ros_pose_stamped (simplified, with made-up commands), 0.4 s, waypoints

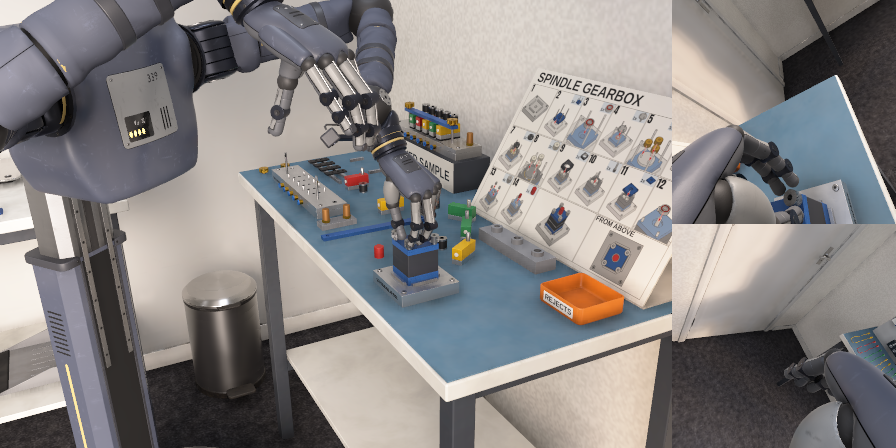R 559 -183 383, 0 0 -100, 100 0 0, 96, tips 15 -12 123, 21 106 124, 4 106 125, -13 107 122, -28 104 102. L 502 162 112, -1 1 -100, -93 37 1, 16, tips 14 -31 124, 24 -62 125, 6 -63 126, -10 -41 61, -21 -39 56. Base. Camera 939 -806 575, -47 80 -38, 87 49 -5
right_pose: {position: {x: 0.5592, y: -0.1827, z: 0.3834}, orientation: {x: -0.707, y: -0.707, z: 0.000, w: 0.000}}
right_gripper: {position: 0.0960}
right_thumb: {thumb_x: 0.0149, thumb_y: -0.0120, thumb_z: 0.1231}
right_index: {index_x: 0.0211, index_y: 0.1056, index_z: 0.1242}
right_middle: {middle_x: 0.0039, middle_y: 0.1063, middle_z: 0.1253}
right_ring: {ring_x: -0.0125, ring_y: 0.1067, ring_z: 0.1216}
right_little: {little_x: -0.0281, little_y: 0.1044, little_z: 0.1022}
left_pose: {position: {x: 0.5024, y: 0.1616, z: 0.1118}, orientation: {x: 0.559, y: -0.829, z: -0.006, w: 0.002}}
left_gripper: {position: 0.0162}
left_thumb: {thumb_x: 0.0142, thumb_y: -0.0314, thumb_z: 0.1241}
left_index: {index_x: 0.0238, index_y: -0.0621, index_z: 0.1251}
left_middle: {middle_x: 0.0060, middle_y: -0.0630, middle_z: 0.1256}
left_ring: {ring_x: -0.0100, ring_y: -0.0415, ring_z: 0.0607}
left_little: {little_x: -0.0214, little_y: -0.0395, little_z: 0.0556}
base: {forward: 0.0000, left: 0.0000, turn_left: 0.000}

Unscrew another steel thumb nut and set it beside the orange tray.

right_pose: {position: {x: 0.5594, y: -0.1830, z: 0.3834}, orientation: {x: -0.707, y: -0.707, z: 0.000, w: 0.000}}
left_pose: {position: {x: 0.5030, y: 0.1625, z: 0.1122}, orientation: {x: 0.351, y: -0.936, z: -0.001, w: 0.003}}
left_gripper: {position: 0.0163}
left_thumb: {thumb_x: 0.0135, thumb_y: -0.0317, thumb_z: 0.1241}
left_index: {index_x: 0.0238, index_y: -0.0622, index_z: 0.1251}
left_middle: {middle_x: 0.0060, middle_y: -0.0626, middle_z: 0.1257}
left_ring: {ring_x: -0.0100, ring_y: -0.0402, ring_z: 0.0650}
left_little: {little_x: -0.0211, little_y: -0.0391, little_z: 0.0585}
base: {forward: 0.0000, left: -0.0001, turn_left: 0.000}
